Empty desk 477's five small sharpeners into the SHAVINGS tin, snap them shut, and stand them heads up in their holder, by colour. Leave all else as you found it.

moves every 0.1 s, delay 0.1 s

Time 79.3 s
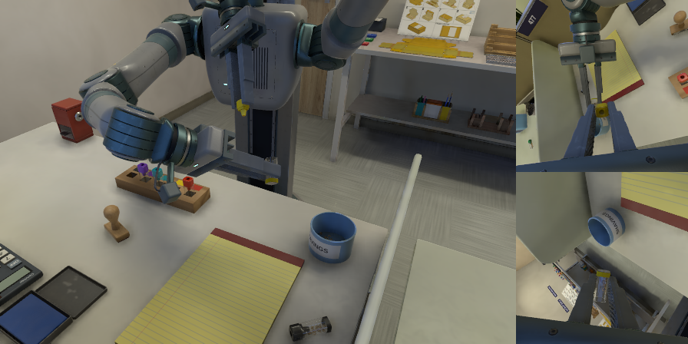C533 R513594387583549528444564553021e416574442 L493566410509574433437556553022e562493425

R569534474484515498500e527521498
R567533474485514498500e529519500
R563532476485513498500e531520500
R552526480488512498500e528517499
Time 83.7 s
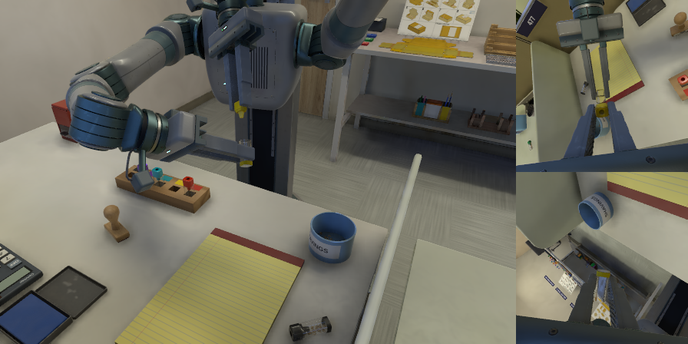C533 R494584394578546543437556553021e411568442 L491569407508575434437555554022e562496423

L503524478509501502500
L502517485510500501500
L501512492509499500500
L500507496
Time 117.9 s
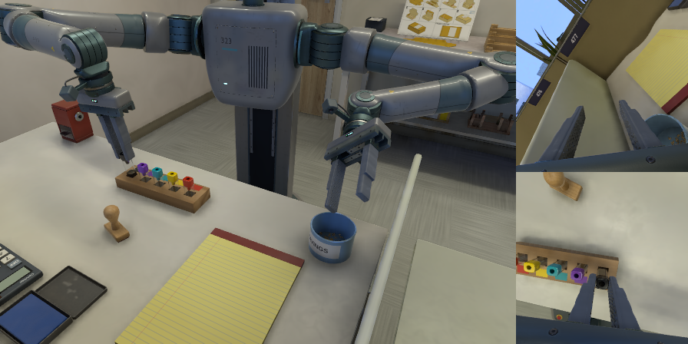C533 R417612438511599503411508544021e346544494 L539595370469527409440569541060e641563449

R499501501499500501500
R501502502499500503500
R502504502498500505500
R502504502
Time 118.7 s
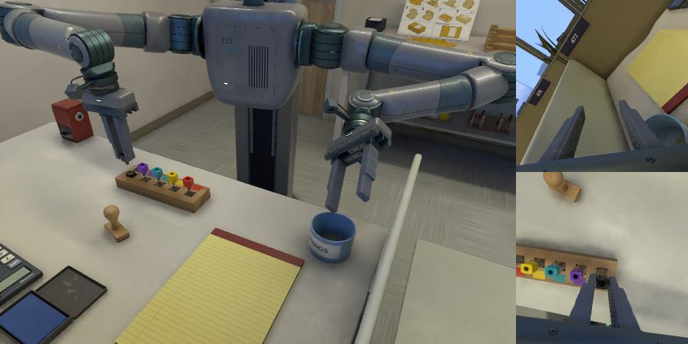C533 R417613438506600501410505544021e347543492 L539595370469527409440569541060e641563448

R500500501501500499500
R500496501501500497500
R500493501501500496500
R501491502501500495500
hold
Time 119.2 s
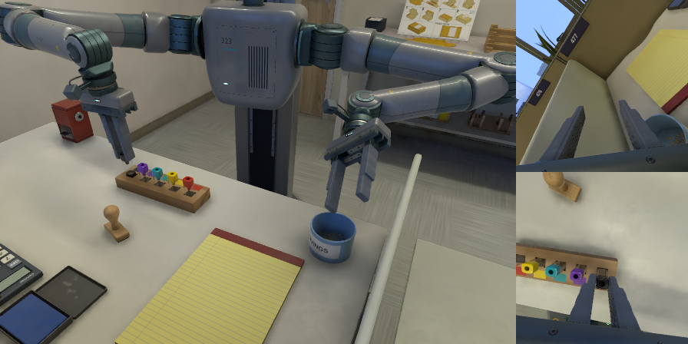C533 R417612438508600502411506544021e347543493 L539595370469528409440569541060e641563448

hold
R500497501
hold
hold
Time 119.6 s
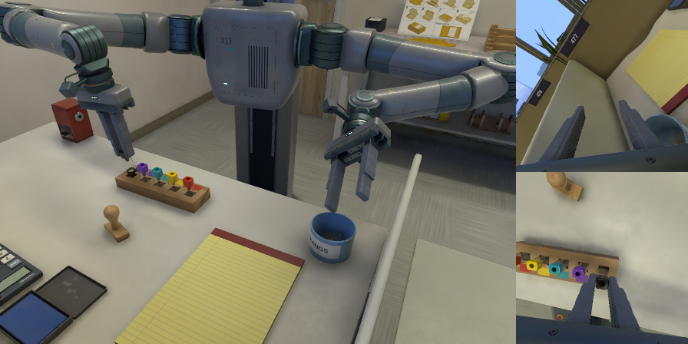C533 R417610439511599502411509544021e346543494 L539595370469527409440569541060e641563449

hold
R500502501
R500505501501500500500
R500506501
R499505501
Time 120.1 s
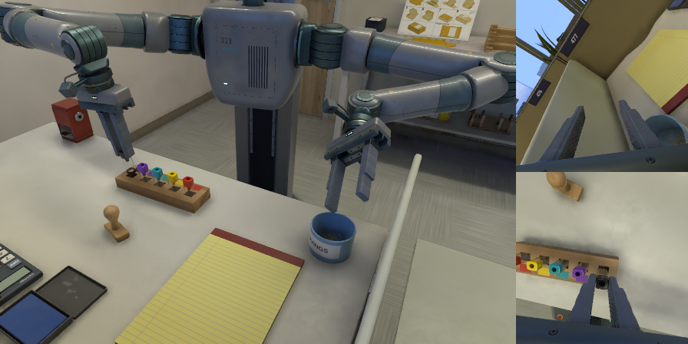C533 R417611439511599503411509544021e346544493 L539595370469527409440569541060e641563449

hold
R498501501
R497500500
R497500500
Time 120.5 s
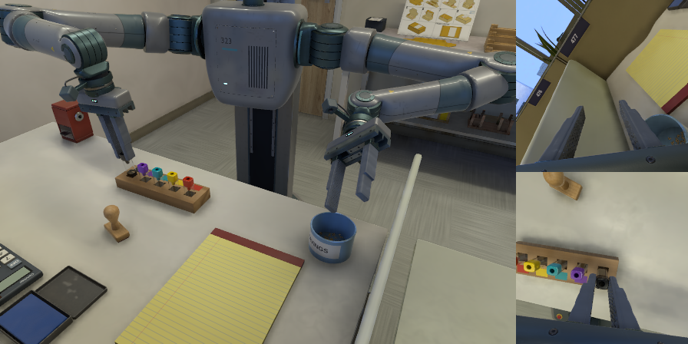C533 R417612439511599503411508544021e346544493 L539595370469527409440569541060e641563449

hold
R499501501499500501500
R501502501498500503500
R503503502498500505500
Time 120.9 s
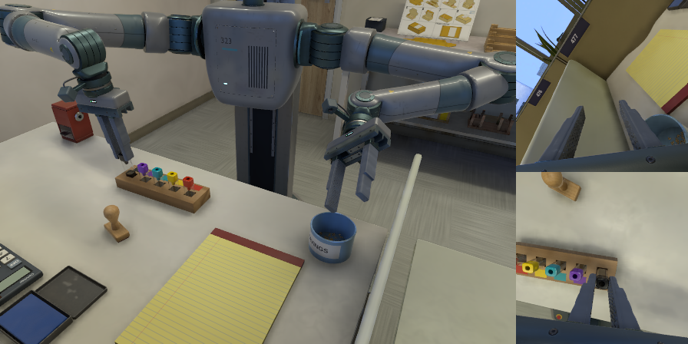C533 R416612438511599503411508544021e346544494 L539595370469527409440569541060e641563449

hold
hold
R500500501
hold
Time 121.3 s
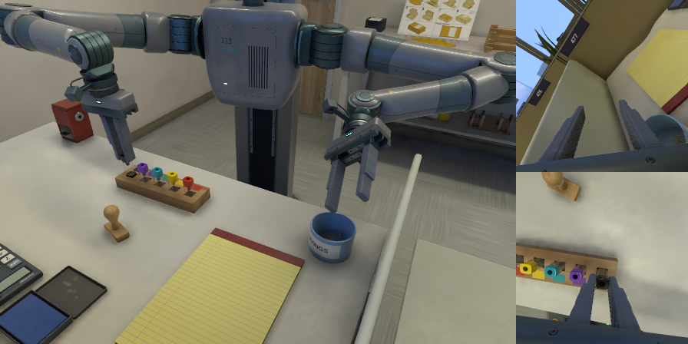C533 R417613439506600502410505544021e347544492 L539595370469528409440569541060e641563448

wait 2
R501503501499500503500
R503506502498500505500e506495492
R504509502497500506500
R504510502497500506500
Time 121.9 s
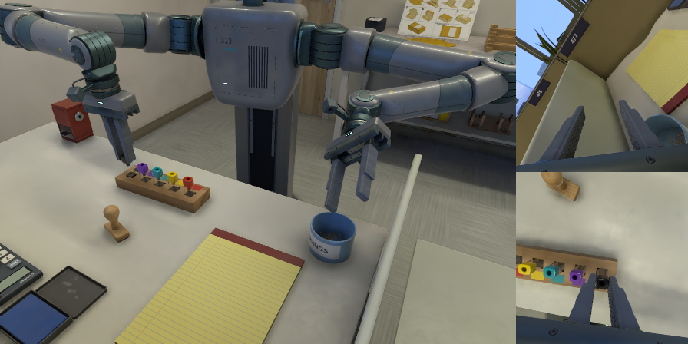C533 R417615439504600501410503544021e348543490 L539595370469528409440569541060e641563449

R502509502
R501507502
hold
R500502501500500500513
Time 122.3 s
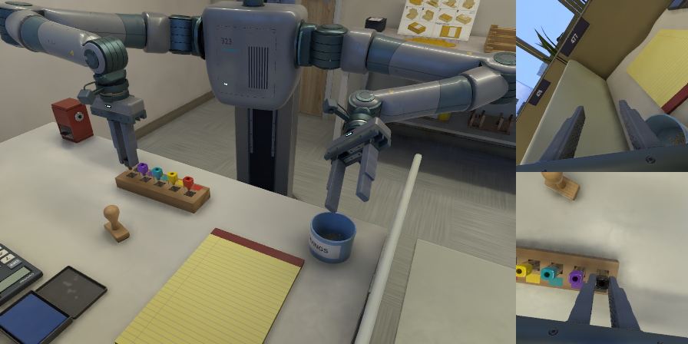C533 R418617439499600498410500544021e349543489 L539595370469528409440569541060e641563449

hold
hold
hold
R499497502
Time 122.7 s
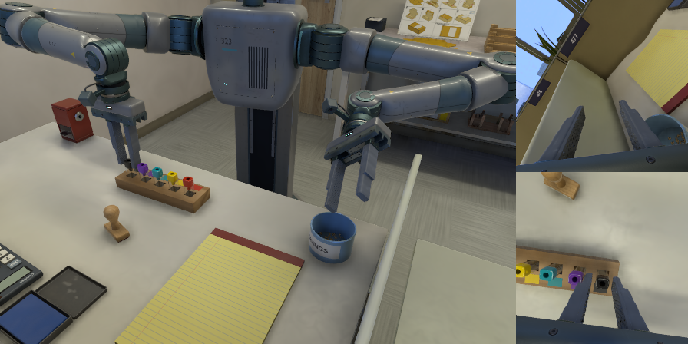C533 R418618439499600499410500544034e349543489 L539595370469527409440569541060e641563449

R500487503
R501474505
R504459512
R506449519
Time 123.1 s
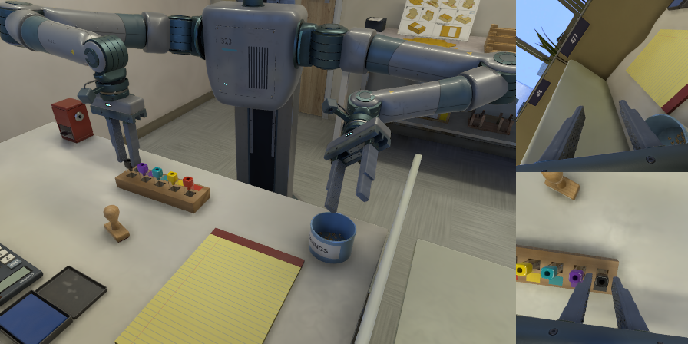C533 R418614440499600499410500544034e349540490 L539595370469527409440569541060e641563449

R507451522
R506460520
R503475515
R501486508
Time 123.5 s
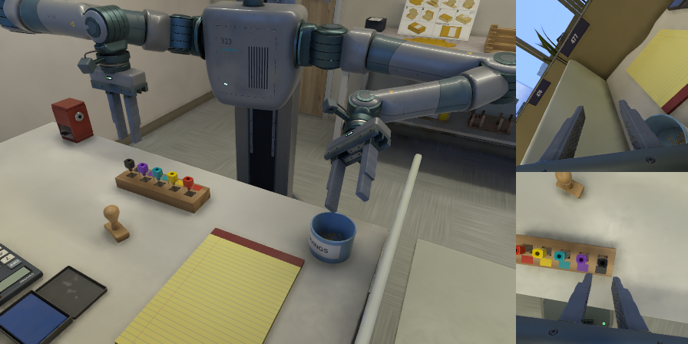C533 R420600445499600498410500544034e349533493 L539595370469527409440569541060e641563449

R500494504
hold
hold
hold
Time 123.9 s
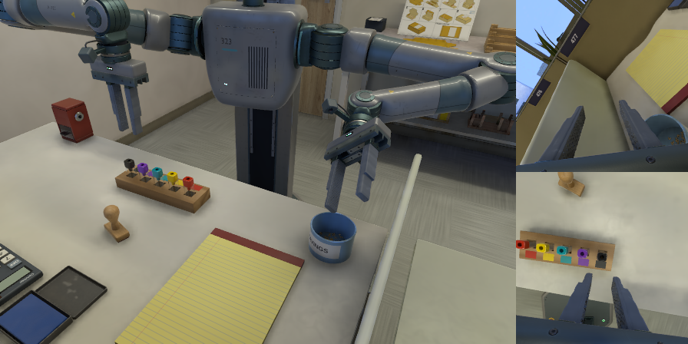C533 R421598446499600498410500544034e349532493 L539595370469528409440569541060e641563449

hold
hold
hold
hold
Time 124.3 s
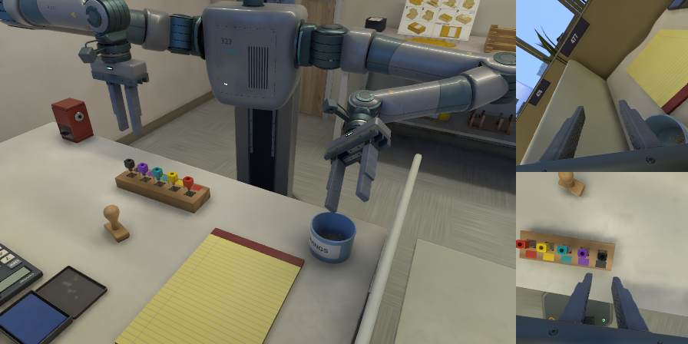C533 R421598446499600499410500544034e349532493 L539595370469527409440569541060e641563449

hold
hold
hold
hold
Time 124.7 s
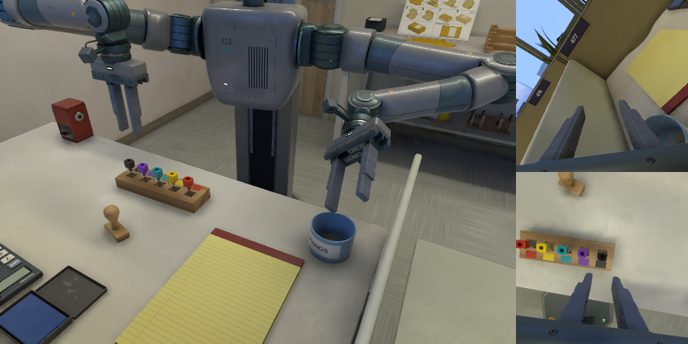C533 R421598446499600499410500544034e349532493 L539595370469527409440569541060e641563449

done
